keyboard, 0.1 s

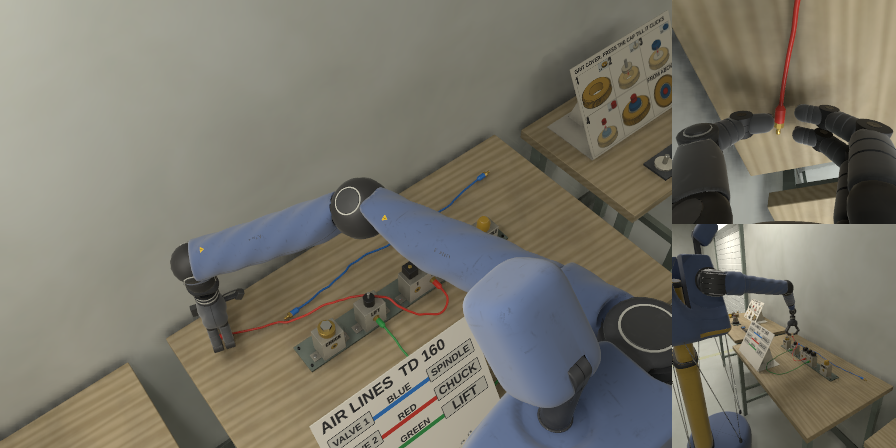R -436 1646 959, -1 100 0, 31 0 -95, 22, tips 0 -23 159, 15 21 160, -15 22 160. Base. Camera 1675, -7 78 62, 100 9 0

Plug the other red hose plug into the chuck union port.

> f1 w1 x1
